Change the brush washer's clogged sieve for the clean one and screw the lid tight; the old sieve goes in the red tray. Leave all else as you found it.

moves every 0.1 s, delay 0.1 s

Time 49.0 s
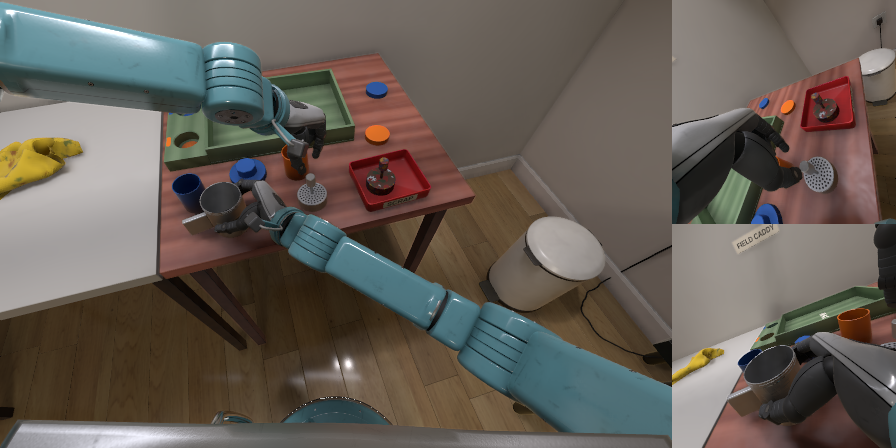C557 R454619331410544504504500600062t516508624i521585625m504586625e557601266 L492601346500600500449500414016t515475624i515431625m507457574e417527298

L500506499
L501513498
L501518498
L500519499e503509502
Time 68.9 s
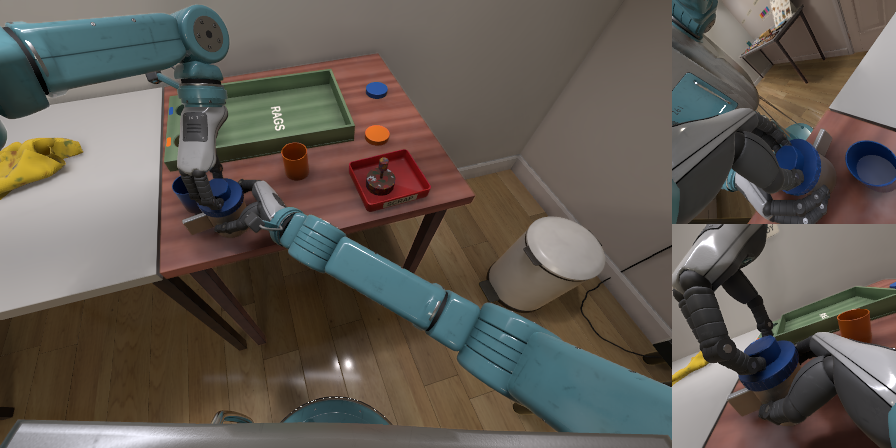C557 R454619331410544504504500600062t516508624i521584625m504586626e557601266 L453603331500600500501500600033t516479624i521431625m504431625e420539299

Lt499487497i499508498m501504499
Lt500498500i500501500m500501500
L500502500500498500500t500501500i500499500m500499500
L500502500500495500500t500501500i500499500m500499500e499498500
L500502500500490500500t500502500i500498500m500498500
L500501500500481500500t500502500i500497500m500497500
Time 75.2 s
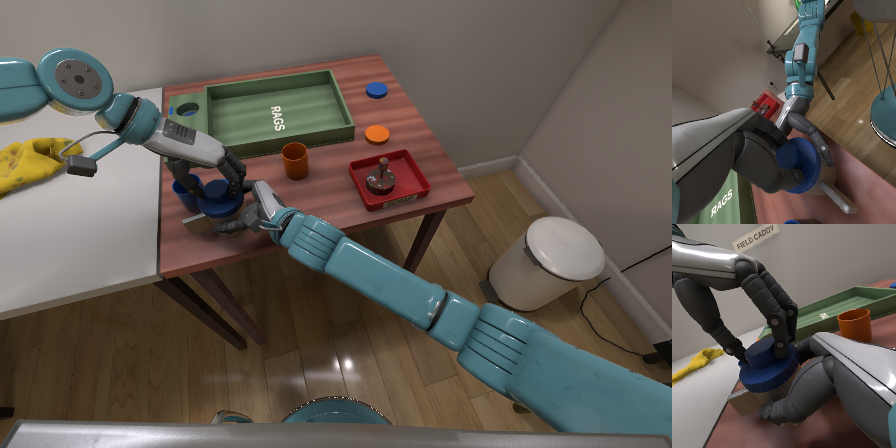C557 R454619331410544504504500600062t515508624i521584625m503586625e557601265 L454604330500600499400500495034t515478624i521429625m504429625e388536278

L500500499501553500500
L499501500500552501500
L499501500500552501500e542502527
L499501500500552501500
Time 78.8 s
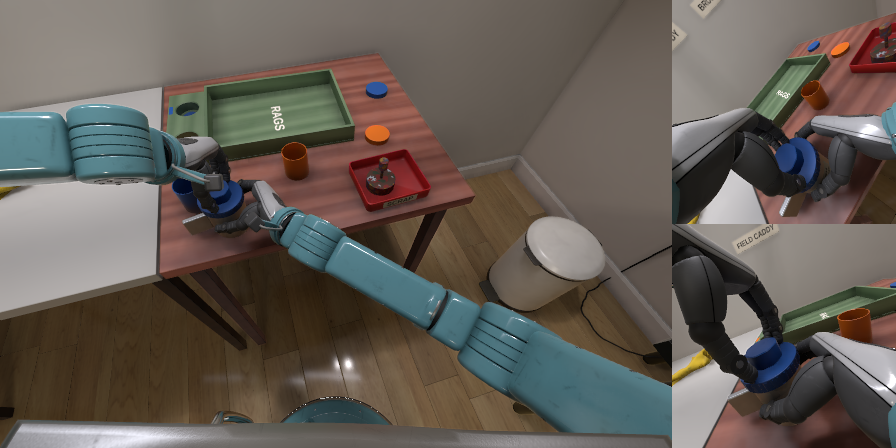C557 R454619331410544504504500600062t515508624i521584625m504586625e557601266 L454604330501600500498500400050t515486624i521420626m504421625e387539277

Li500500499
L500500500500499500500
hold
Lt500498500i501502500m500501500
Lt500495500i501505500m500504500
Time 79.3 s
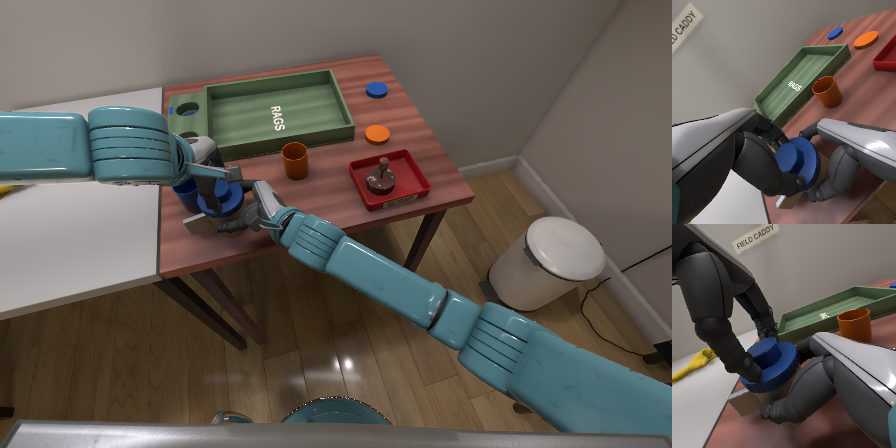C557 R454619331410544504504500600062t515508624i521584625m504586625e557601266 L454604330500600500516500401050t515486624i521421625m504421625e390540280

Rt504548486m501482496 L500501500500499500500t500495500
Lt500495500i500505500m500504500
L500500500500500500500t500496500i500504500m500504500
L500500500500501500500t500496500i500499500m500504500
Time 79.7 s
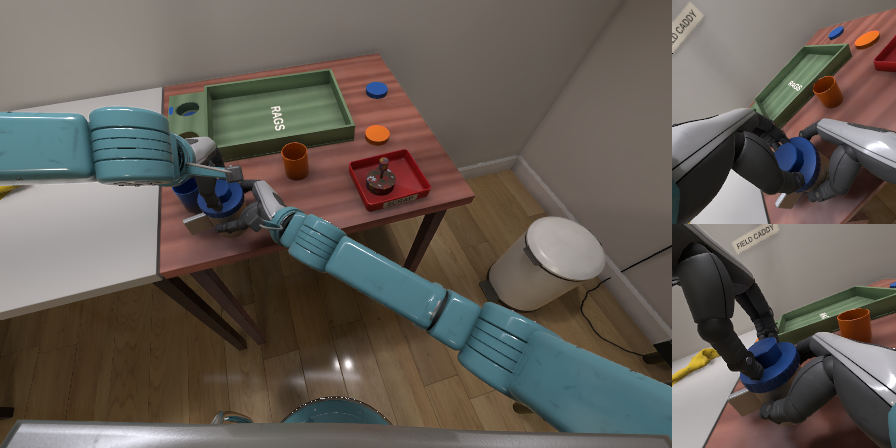C557 R454619331410544504504500600062t515508624i521584625m504586625e557601266 L454604330500600500517500401042t515482624i521425625m504425625e390540281

Lt500496500i500499500m500504500
L500503500500503500500t500496500m500499500
L500506500500506500500t500495500
L500507500500512500500t501489498i499507499m500504499
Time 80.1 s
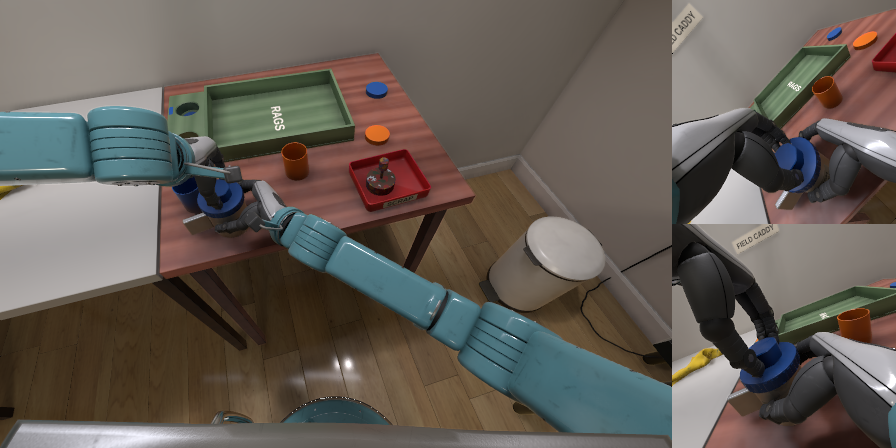C557 R454619331410544504504500600062t515508624i521584625m504586625e557601266 L454604331500600500515500401038t515479625i521425625m504427625e390540280

L499507500500519501500t502476493i499516496m501510497
L498507500500528501500t503463486i499524493m501514496
L498507499500536500500t502463486e485496481
L498507499500539500500i499522493m501513496e488492484
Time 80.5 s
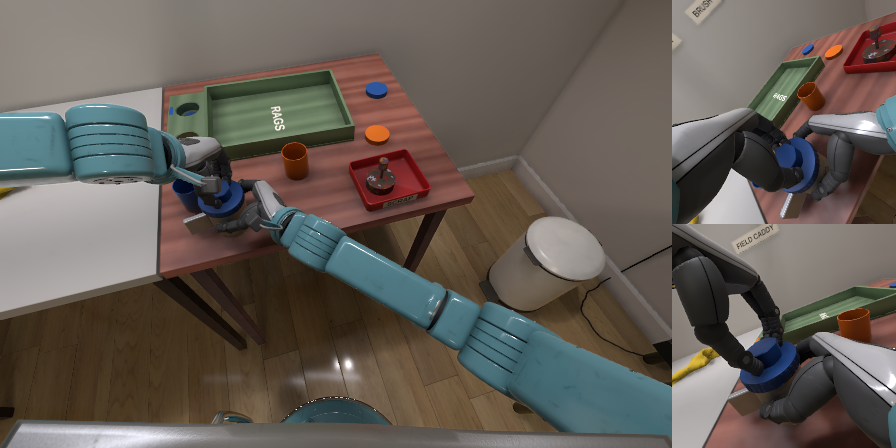C557 R454619331410544504504500600062t515509624i521584625m504586625e557601266 L454604331500600500493500400033t517476624i521428625m504428625e386539276

L498507499500540500500m501514496
L499507499500538500500t501464485
L498507500501534500500e502492502
L498507500501533500500e504496505
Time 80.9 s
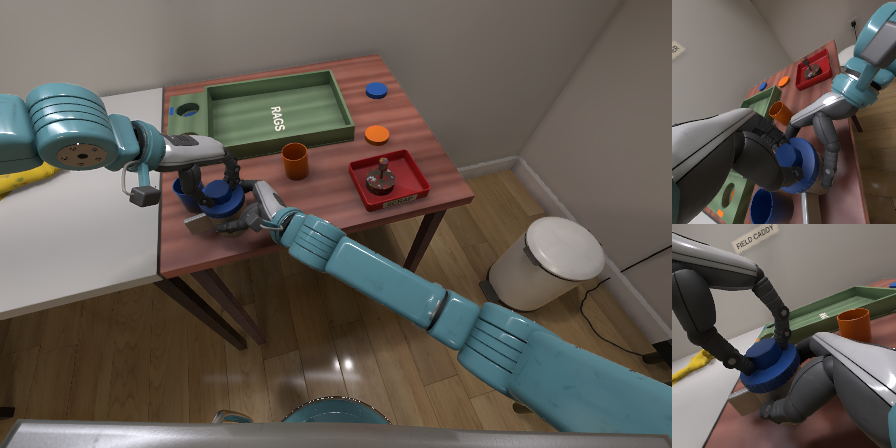C557 R454619331410544504504500600062t515509624i521584625m504586625e557601266 L454605330500600499440499420032t517475624i520429625m504429625e382536271

L499507500500533500500e505508508
L499507500500534500500
L499507500500536500500
L499507500500538500500
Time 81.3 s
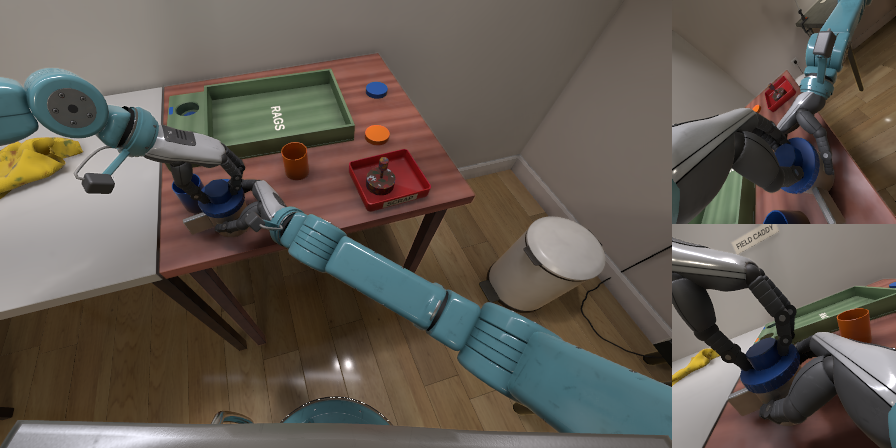C557 R454618331410544504504500600062t515509624i521584625m504586625e557601266 L454604330500600500407500463032t518475624i520429624m504429625e384536274

Rt505548486m500482497 L500507500500537500500
L500507500500533500500
L500506500500530500500e519505518
L500506499500528500500e519503517
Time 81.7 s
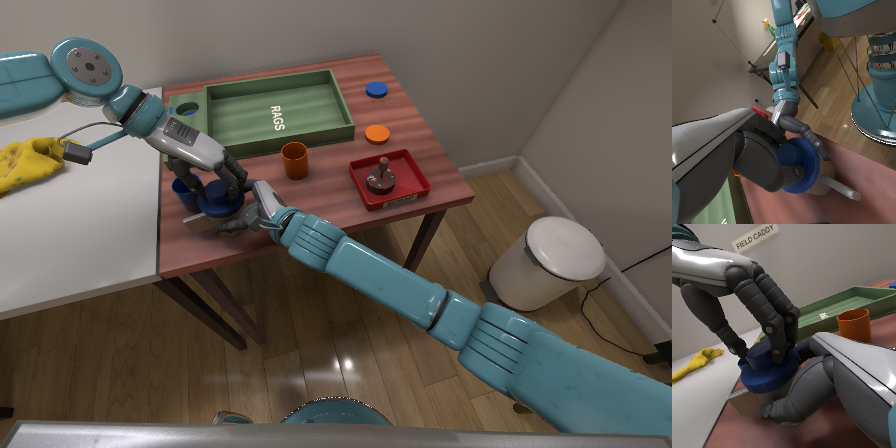C557 R454618331410544504504500600062t515509624i521584625m504586625e557601266 L454604330500600500401500514031t520475624i520429624m504429625e390540281

L500506499500525500500e518504515
L500506499499522500500e517505513
L499506499499515500500e512503509
L499506498t493465486i501524493m501510496
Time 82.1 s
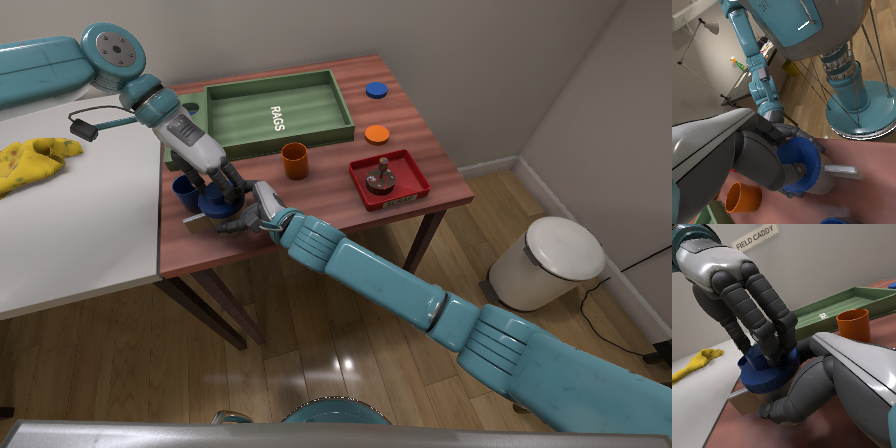C557 R454619331410544505505499600062t516508624i521584625m504586625e557601265 L454605331500600501411500545030t524475624i519428624m504431625e398542287

hold
Lt491465486
L499506498500503501500
L499506498500511501500t490465486
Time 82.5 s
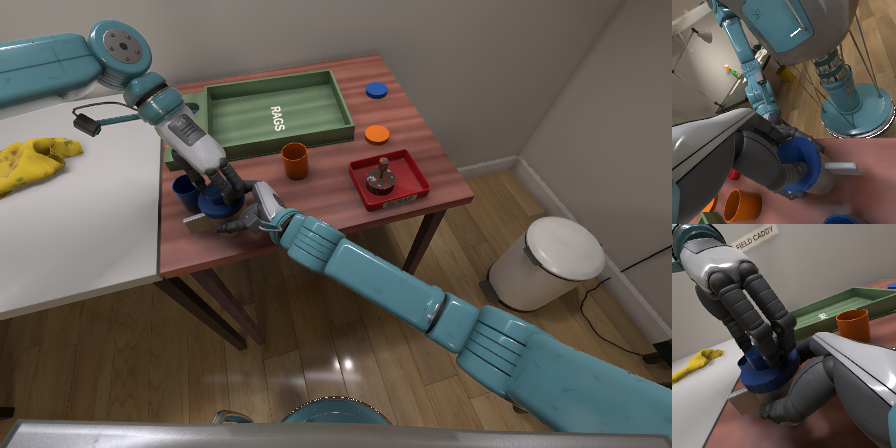C557 R454619331410544505505499600062t516508624i521584625m504586625e557601265 L454605331501600500414500552030t525475623i519428625m503431624e399541288

L499507499499520500500
L499507499499525500500t488465486
L500507499500527501500
L500507500500526501500
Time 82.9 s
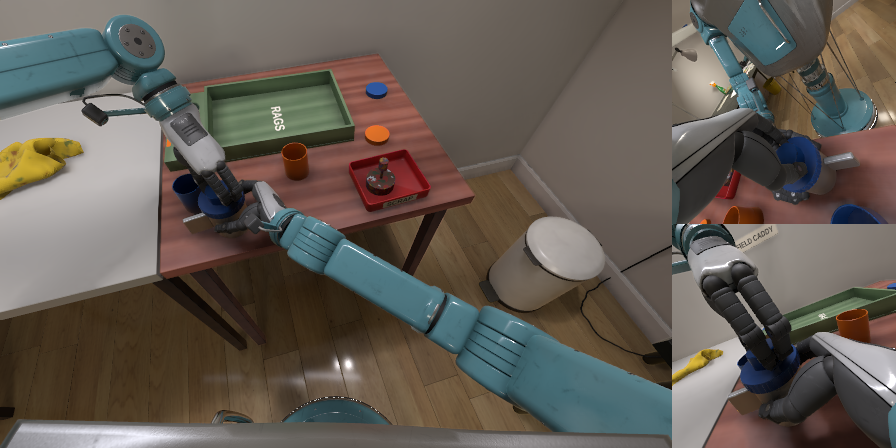C557 R454619331410544505505499600062t516508624i521584625m504586625e556602265 L454605331501600500427501569030t525474623i519428625m503431624e404542292

L500507500500523501500t484465486i502524493
L499507499500516501500
Lt479466486m502509497
Rt502547486
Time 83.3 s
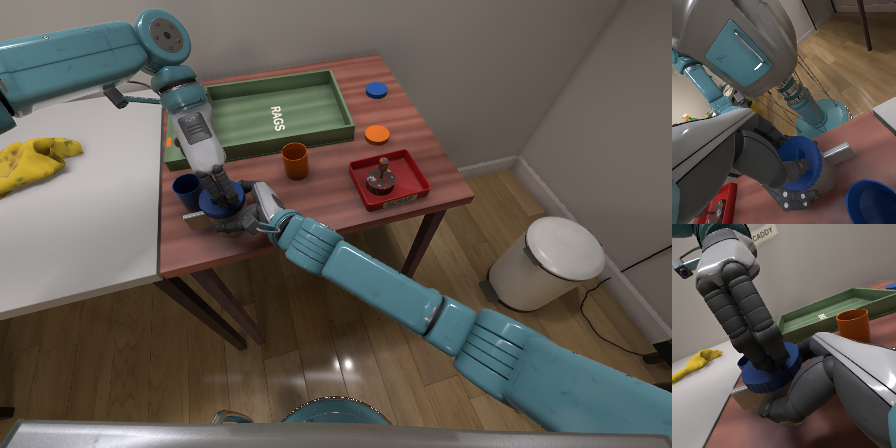C557 R454619331411544506506499600061t517509624i520584625m504585625e556602264 L454605331501600500449500586028t529473623i518427625m503432624e411543296

hold
L498507499500505501500
L498507499500512501500e508499504
L498507499500520500500e514498507
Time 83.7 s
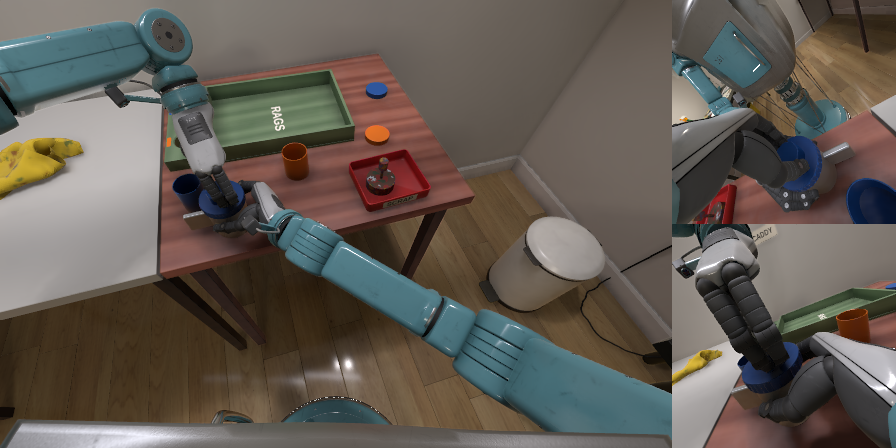C557 R453619331410544506507499600060t517509624i520584625m504585625e555602264 L454605331500600500450500586028t529473623i519427625m503432624e411543296

L497507500500523501500t480467485m503511496
Rt500543487 L496508500501521502500t497467486m502513496
Ri500477496 L495508500501514502500
hold
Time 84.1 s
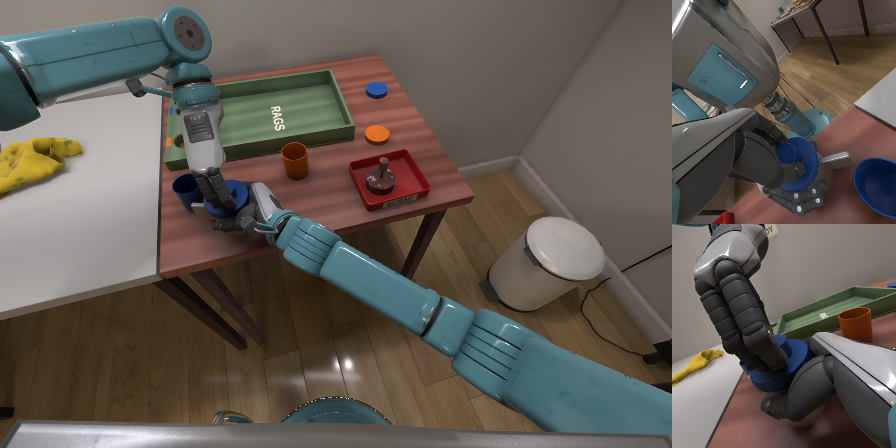C557 R453619331410544506506499600051t518515624i520579624m504582625e555602264 L455604331502600499470501595030t522473624i521427625m502428625e417542298

L495508500500504502500
hold
hold
Rt500534491i500480497m500488497 L495508500501496502500
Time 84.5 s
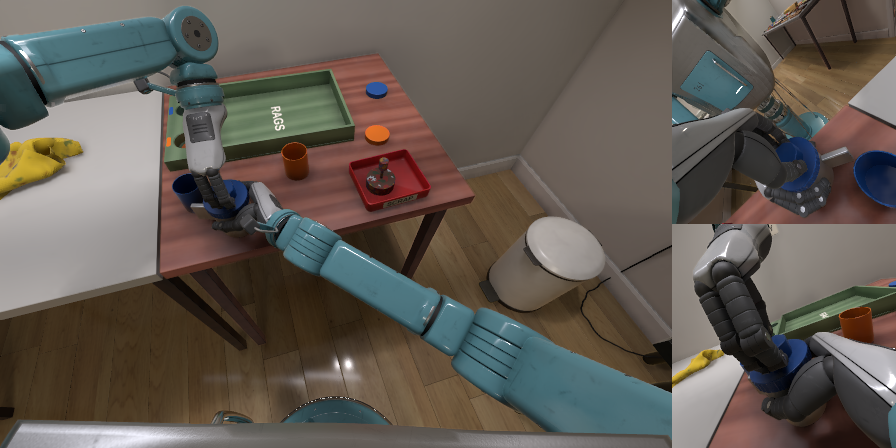C557 R452619331410543505506500600051t516515624i521579625m504582625e555602264 L456604331502600499478501597029t526472623i521427625m502430624e418542299

Rt500513498i500492499m500495499 L496507500501490502500
Rt500499500i500501500m500501500 L497506499500488502500
Rm500501500 L498505499500488501500
Rt500499500i500502500m500502500 L500504499500489501500
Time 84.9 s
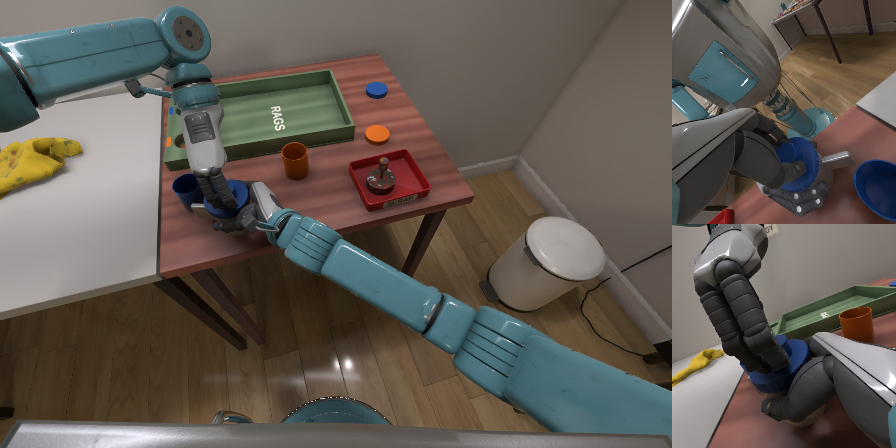C557 R453619331410543505505500600054t516513624i521580625m504583625e556601265 L456604331501600499466501594029t523472624i522428625m502429625e415542298

Rt500499500i500502500m500502500 L500502500500490501500
R504500501t500497500i500505500m500505500 L500502500500491501500t501466486i497523493
R504500500t499490500i500511501m500511500 L500501499500489501500
R505500500t499485500i500515501m500514500 L500501499500481500500e484497492
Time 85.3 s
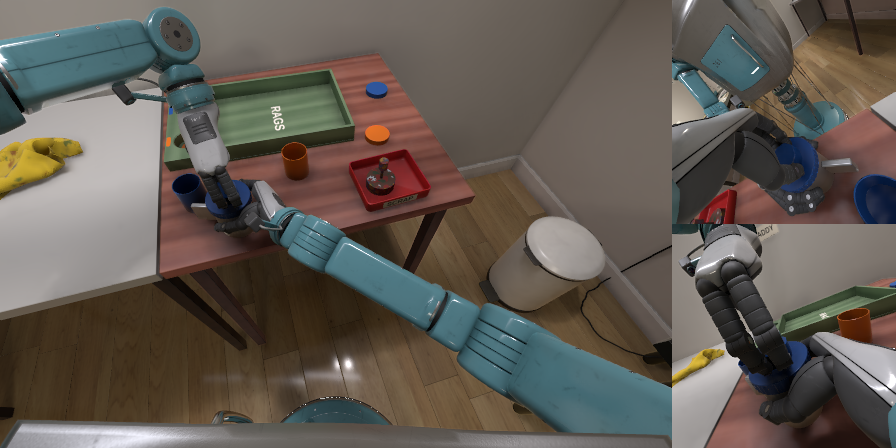C557 R454619331410544504504500600061t516509624i521583625m504587625e557601265 L456604331500600500452501588030t520473624i523428625m503428625e412542296

R505500500i500509500m500508500 L501501499500472500500t503466485m502514495
R505500499t499496501m500501500 L500501500500468500500t503469488i499521494m502513496
R505500499i500499500m500497500 L500501500500468500500t503466485i498523493m502514495
R504501499t500503500 L500501500500475500500i498523493
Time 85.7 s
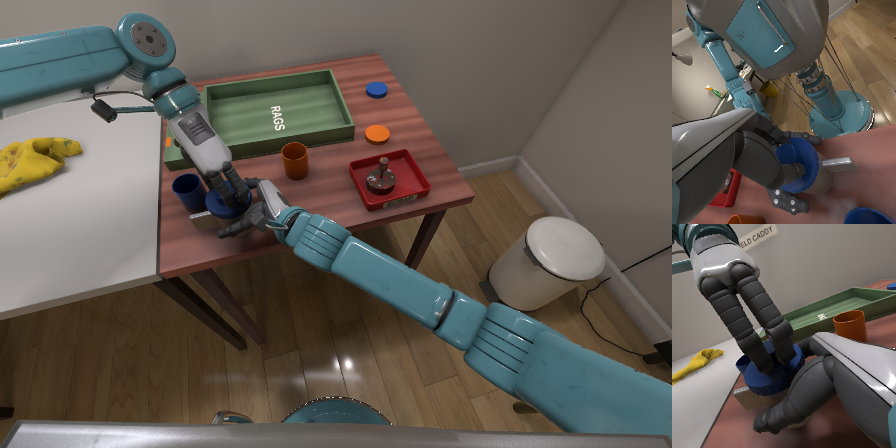C557 R456618331410544504504500600087t515495624i521596625m504598626e559601266 L456604330500600499424500564030t522473624i522428625m503428625e404542291

R503501500 L500501500500483500500e487496490
L500501500501490500500t502466485
L500501501501495500500t502468487i498521494m501512496
R500500500 Lt501475492i499516496m501509498
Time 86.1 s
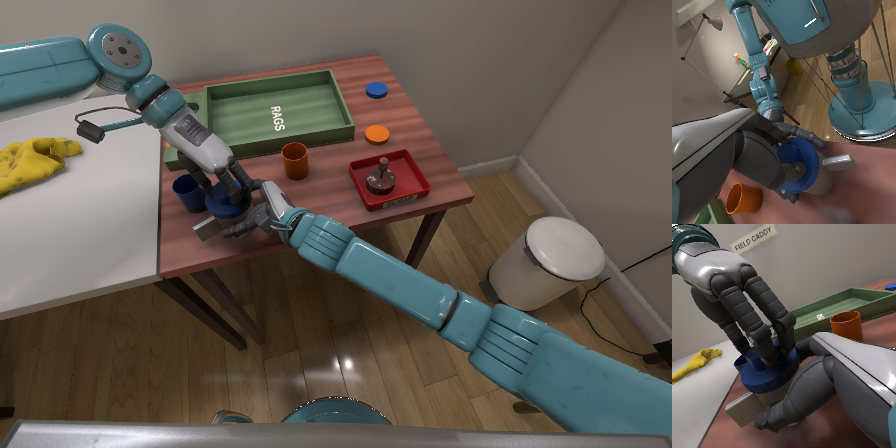C557 R457619331410544504504500600082t515498624i521595626m504596626e561601265 L456604330500600500409500540030t523473624i522428625m503429625e397541287

Lt500473490i499518495m501510497
L500501500t500469488i499521494m502511497
Lt500465485i498523493m502512496
hold
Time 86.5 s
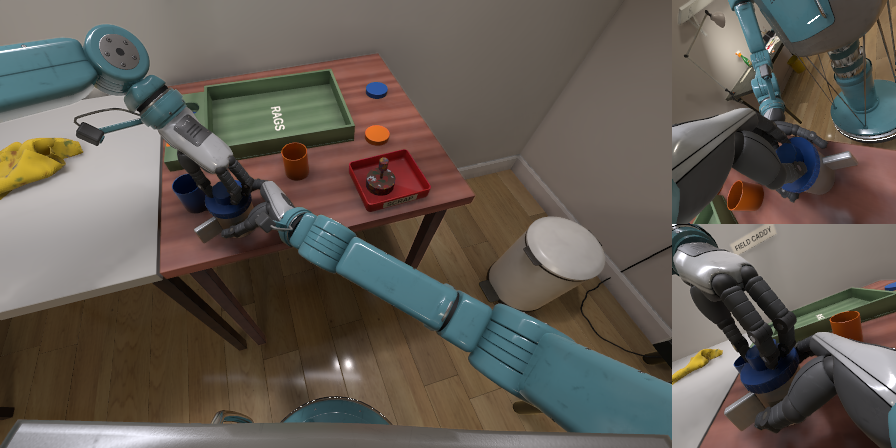C557 R458619331410544504504500600082t515498624i521595626m504596626e561601265 L456604331501600500408500539030t525473624i522428625m502430625e397541286

hold
R501500500t500507501i500496500m500495500 Lt500482494i499512497m501506498
R502500500 Lt500501500i501500500m500501500
Rt500506500i500496500m500495500 Li500499500m500499500
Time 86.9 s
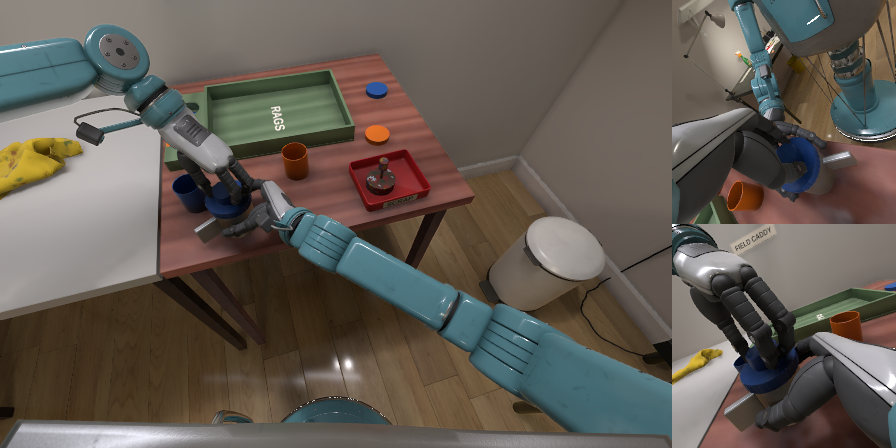C557 R458619331410544504504500600077t515501625i521593626m504593626e561602265 L456604331501600500408500539030t525474624i522428625m502429625e397541286

Ri500496500m500495500 Lt500501500i500498500m500498500
Rt500503500i500496500m500495500 L500500499t499501500i500498500m500497500
Rt500504500i500496500m500495500 L502500499t500502500i500497500m500497500
Rt500504500i500496500m500501500 Lt496511500i500491500m501491500
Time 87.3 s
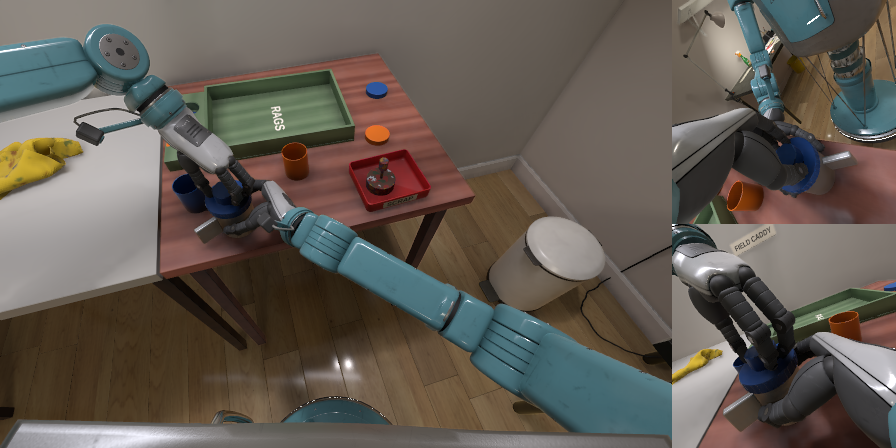C557 R458619331410544504504500600068t515506625i521589626m504588626e561602265 L457604330500600500408500539035t525476624i522426625m502427625e397541286

Rt500499500i500501500m500501500 Lt492512500i499490500m502493500
Rt501518499i500489500m500493499 Lt490510500i499494500
Rt502538493i500476497m500485497 Lt494503500i499500500
Rt504552485i499465494m500480496 Lt497499500i500503500
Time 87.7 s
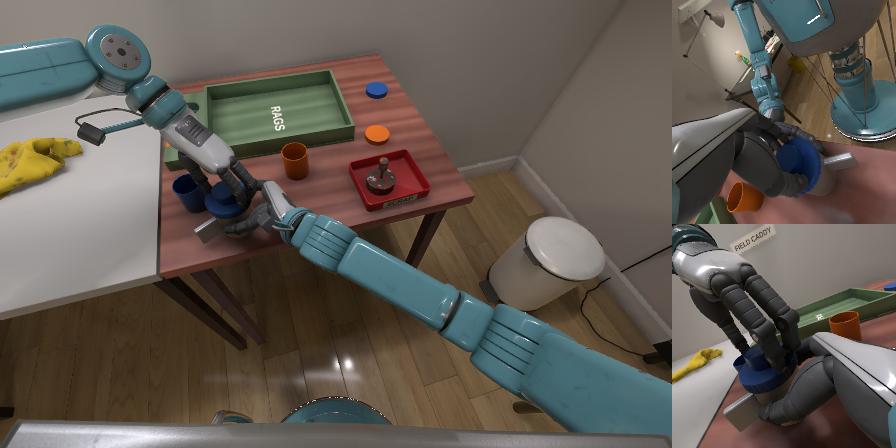C557 R458619331410544504504500600065t516508625i521587626m504588625e561602265 L457604330500600500408500539055t517488624i521417625m504420625e397541286

Li500504500
Rt504552483i499464492m500479496 Lt500496500m500503500
Lt500495500i500505500m500505500
Li500505500
Lt500496500i500505500m500505500
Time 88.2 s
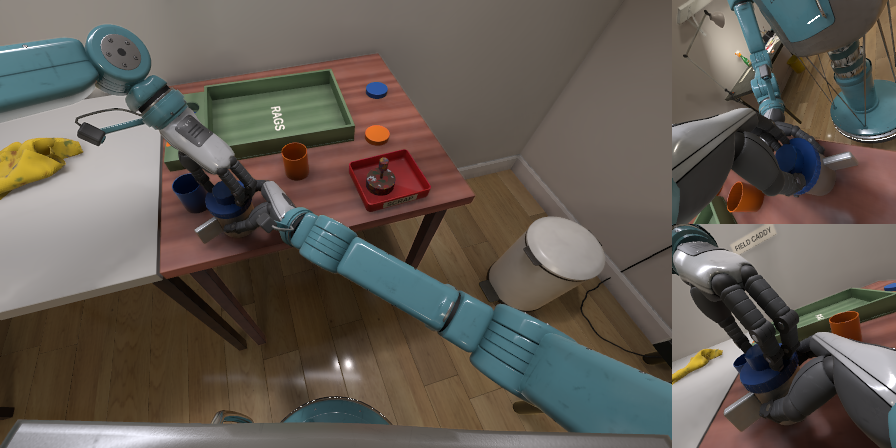C557 R458619331410544504504500600062t515509625i521586625m504587625e561602265 L457604330500600500408500539046t515483624i521422625m504423625e397541287

Lt500497500i500505500m500505500
Lt500497500i500505500m500505500
Lt500497500i500505500m500505500
Lt499500500i500505500m500502500
Lt500494499i500504499m500502499
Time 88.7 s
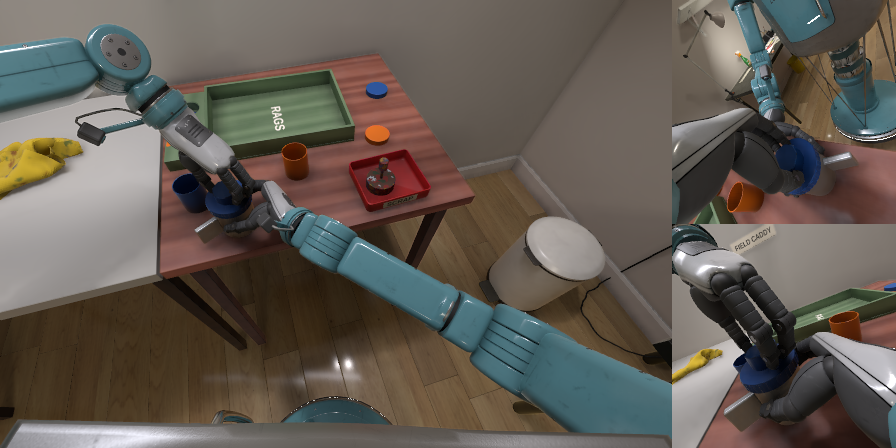C557 R458619331410544504504500600062t515509625i521586625m504587625e561602265 L457604330500600500408500539037t515480624i521428626m504429625e397541287

Lt502478495i499513497m501507498
Lt504464488i499522493m501512496
Lt504461485i499525491m501513495
L500501500t504461485i499527491m500515495
L500503500500503500500
L500507500500507500500
L500509500500512500500
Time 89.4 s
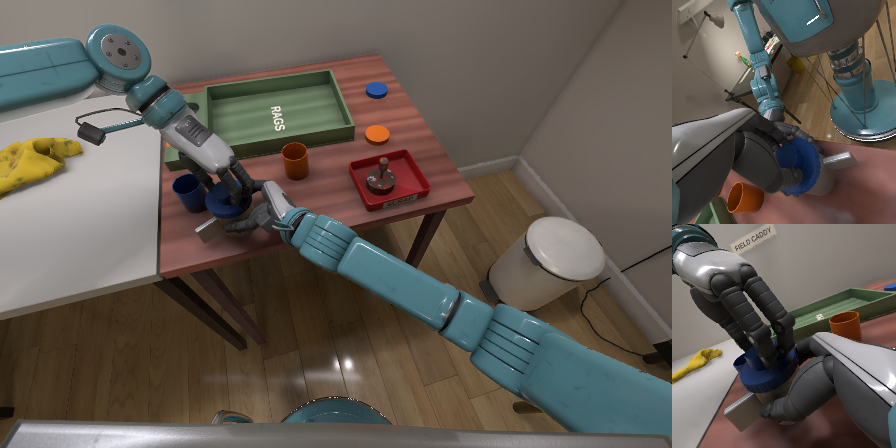C557 R458619331410544504504500600062t515509625i521586625m504587625e561602265 L457604330501600500409500541032t516477624i521430625m503430625e397541287

L499511500500517501500
L499512500499523501500
L498512499499526501500
L498512499500527501500e522503513
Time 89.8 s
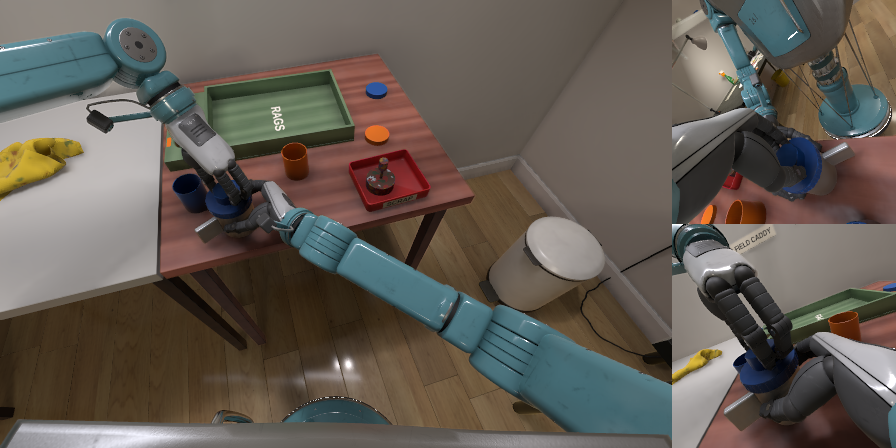C557 R458619331410544504505500600062t516509625i521586625m504587625e561602265 L457605331501600500421501561031t523477624i520430625m503432625e403543291

L497512499500526501500e521502511
L496512499500523501500t493462485e518503509
L496512498500519502500
L495512498500512502500
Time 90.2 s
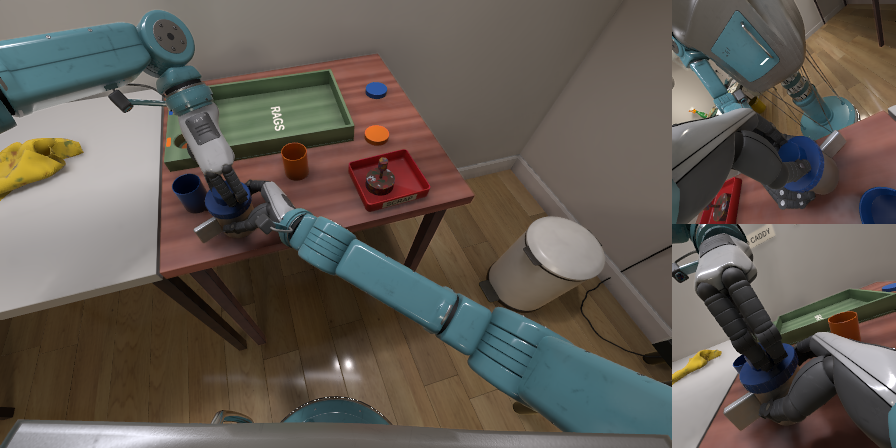C557 R458619331410544505505499600062t516509625i521586625m503587625e560602265 L458605331502600500446501584027t532475623i519430625m503435624e411542296

L495512499
hold
hold
Rt501528496i500482498m501489499 L495509499501495501500t495482495i501514497m501504498
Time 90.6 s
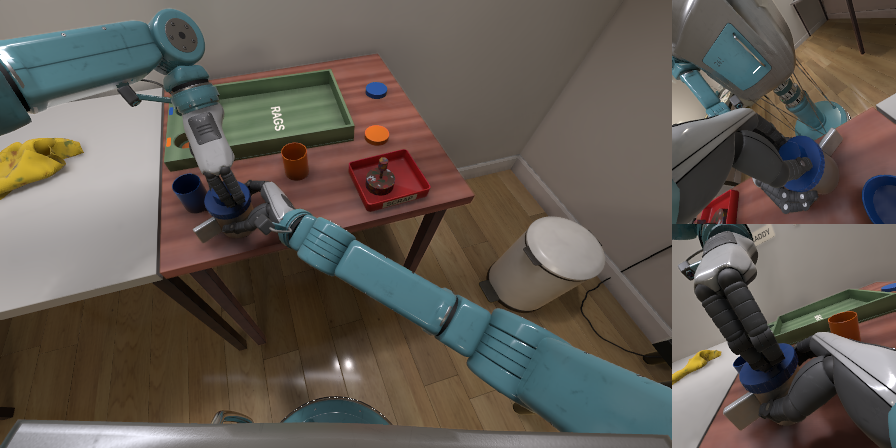C557 R458619331410544505506499600062t516509625i521586625m503587625e560602264 L458605331501600499453501588026t534474623i518430625m503436624e413542297

Rt499500500i500499500m500499500 L495506498501487501500t501500500i500501500m500501500
R501500501t500499500i500501500m500501500 L495503498500484501500t500501500i500499500m500499500
Rt500499500i500502500m500502500 L497500499500486501500t501501500i500498500m500499500
Rt501500500i500502500m500502500 L498496500500491501500t501501499i500498500m500498499
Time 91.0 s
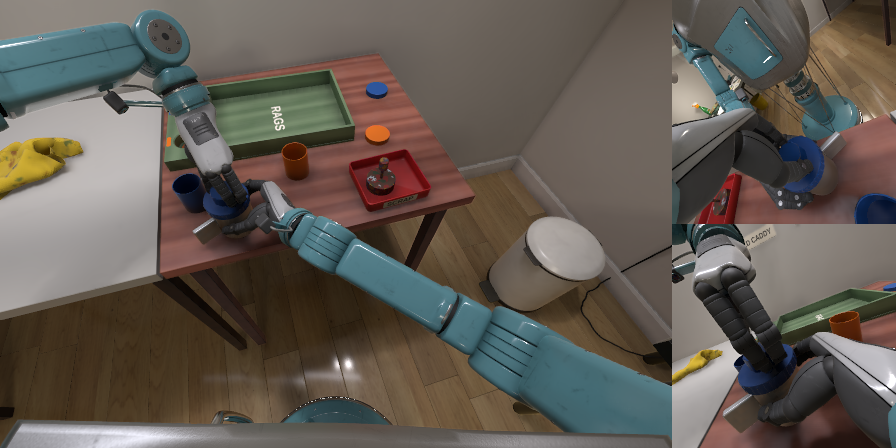C557 R458618331410544504505499600066t516505625i521587625m504588625e561602265 L457604330501600499439501580030t533476623i518429625m502434624e409542295

R502500500t500499500i500502500m500503500 L499490499i499497500m500498500
R505498500t500493499i500509500m500508500 L500480500t493508501i501492500m501489500e497487499
R510495499t500488499i500513500m500513500 L500472500t488513501i502487500m501482500
R520491499t499489499m500514500 L500468500t486512501i503490500m501486500
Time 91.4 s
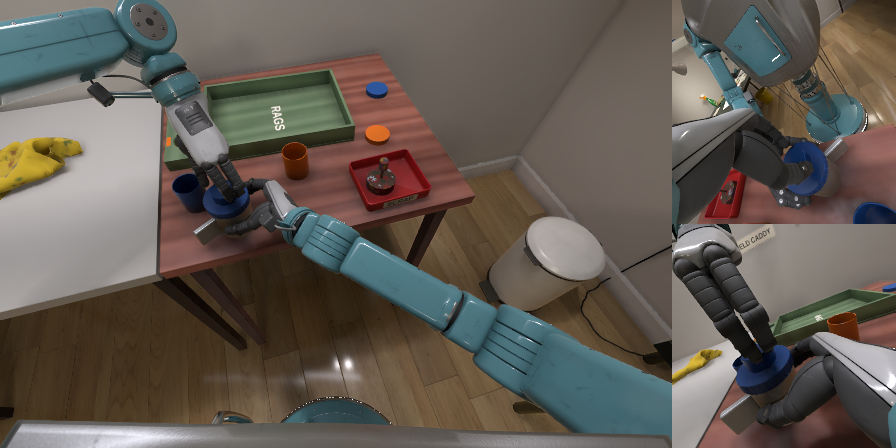C557 R460618330410544504504500600078t516501624i521594626m504594625e562602265 L457598330500600500433500574041t531481623i518423625m503427624e406539293

R528487498t499494500i500506499m500508500 L500469500t489507501i502496500m501493501
R532485498t499499500i500501500m500501500 L500477500500500500500t493502500
R530485498t500501501i500498500m500497500 L500486500t496500500
R523489499i500497500m500496500e525493502 L500494500
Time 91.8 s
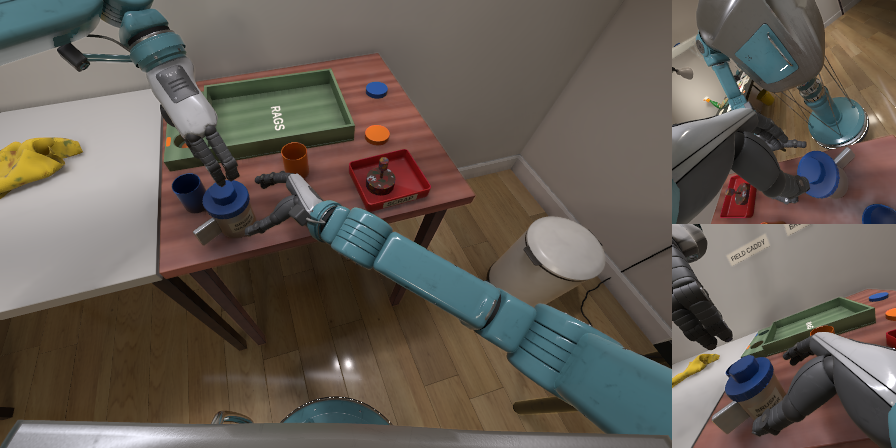C557 R471612330410544504504500600095t515493624i521603625m504603625e573601265 L457586330500600500433500574059t517490624i521416625m504416625e405534293

R514493499 Lt498500500
R507497499
R502500500
hold
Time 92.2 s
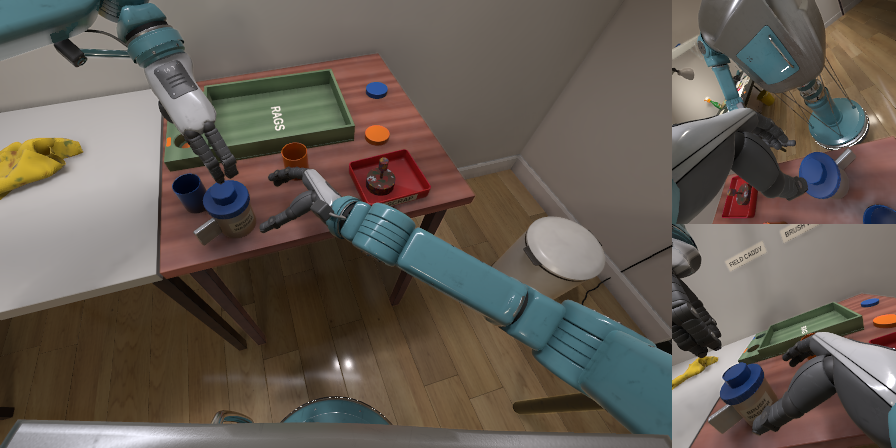C557 R477609329410544504504500600091t515494625i521599625m504600625e581599266 L457586330500600500433500574059t515490624i521416625m504416625e406534293

hold
hold
hold
hold
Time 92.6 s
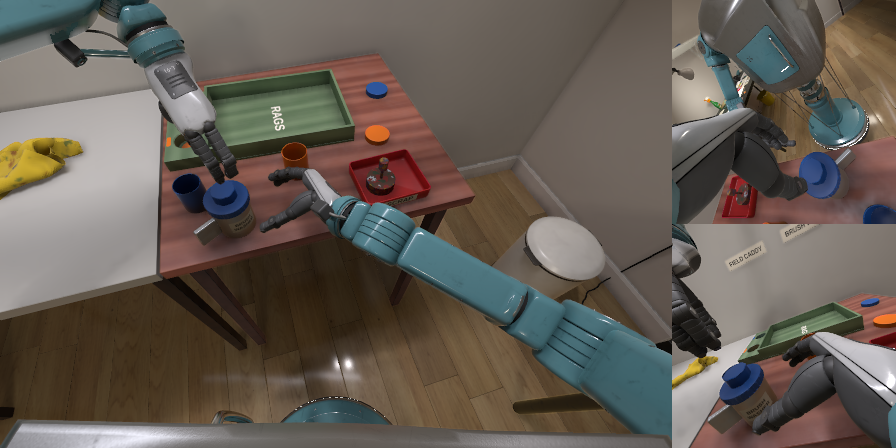C557 R477609329410544504504500600091t515494625i521600625m504600625e581599266 L457586330500600500433500575059t515490624i521416625m504416625e406534293

hold
hold
hold
hold
